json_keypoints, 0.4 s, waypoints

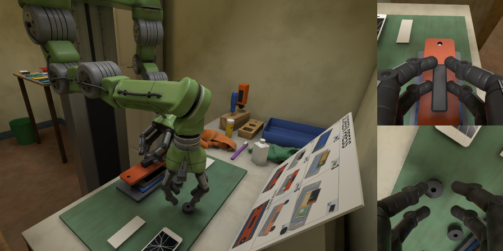R 626 -153 61, 0 0 -100, -81 -58 0, 28, tips 18 -22 147, 18 22 147, -18 22 147, -18 -22 147. L 463 -134 101, 5 -78 -63, -100 -6 0, 7, tips 18 12 145, 18 -11 144, -18 -16 146, -18 16 146. Base. Camera 875 -461 430, -57 71 -40, 77 64 4
{"right": {"points": [625.3, -152.7, 181.1, 644.9, -139.2, 61.2, 606.2, -166.8, 61.1], "thumb": [18.4, -21.8, 146.7], "index": [18.4, 21.8, 146.6], "middle": [-18.4, 21.7, 146.5], "ring": [-18.4, -22.0, 146.8]}, "left": {"points": [457.3, -40.8, 175.9, 449.5, -135.1, 100.9, 476.7, -133.4, 100.8], "thumb": [18.4, 12.4, 144.8], "index": [18.4, -11.0, 144.1], "middle": [-18.4, -16.2, 145.8], "ring": [-18.4, 15.5, 146.1]}, "base": [0.0, 0.0, 0.000]}

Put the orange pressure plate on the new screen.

{"right": {"points": [625.5, -152.8, 181.0, 645.2, -139.2, 61.0, 606.2, -166.9, 61.0], "thumb": [18.4, -21.7, 146.8], "index": [18.4, 21.6, 146.9], "middle": [-18.4, 21.6, 146.9], "ring": [-18.4, -22.1, 146.9]}, "left": {"points": [457.5, -41.0, 165.7, 453.4, -135.0, 90.6, 473.3, -133.8, 90.6], "thumb": [18.4, 6.8, 142.1], "index": [18.4, -2.4, 140.6], "middle": [-18.4, -0.6, 140.1], "ring": [-18.4, -0.1, 139.4]}, "base": [0.0, 0.1, 0.000]}
